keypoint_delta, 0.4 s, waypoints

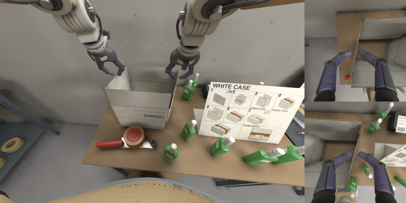R 109 255 372, 3 91 40, 100 0 -9, 16, tips 0 -17 146, 0 16 147. L -166 255 398, 4 91 41, 100 0 -9, 16, tips 0 17 146, 0 -16 147. Base. Head 4 48. Camera 565, 0 75 67, 100 0 0

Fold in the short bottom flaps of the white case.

R520482506483497500488509483t500499500i500500500 L492481508511501492503510474t500501500i500500500 B500500500
